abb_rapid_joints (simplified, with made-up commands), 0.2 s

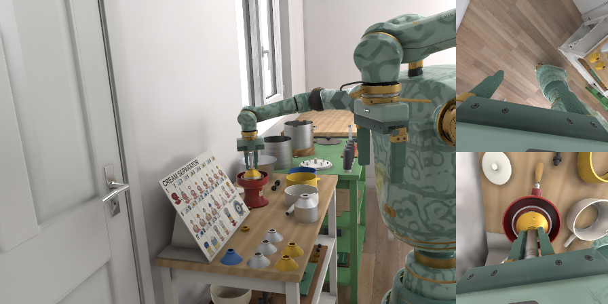R joints 80 81 -81 73 -119 95 -120, 430 -614 164, 0 0 -100, -99 12 0, 25. L joints 8 138 5 111 164 -91 45, 390 381 424, 0 0 -100, 0 -100 0, 110. Torso joints 287. Base. Camera 769 1093 662, -14 -96 -24, -98 16 -8
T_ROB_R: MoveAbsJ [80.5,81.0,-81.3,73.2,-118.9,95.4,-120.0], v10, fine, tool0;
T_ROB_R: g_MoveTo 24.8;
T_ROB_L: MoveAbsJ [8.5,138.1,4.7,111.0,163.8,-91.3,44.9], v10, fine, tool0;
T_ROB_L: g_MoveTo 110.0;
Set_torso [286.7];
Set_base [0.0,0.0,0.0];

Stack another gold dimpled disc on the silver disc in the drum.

T_ROB_R: MoveAbsJ [80.4,81.0,-81.3,73.0,-118.5,95.4,-120.2], v10, fine, tool0;
T_ROB_R: g_MoveTo 0.0;
Set_base [0.0,0.1,0.0];
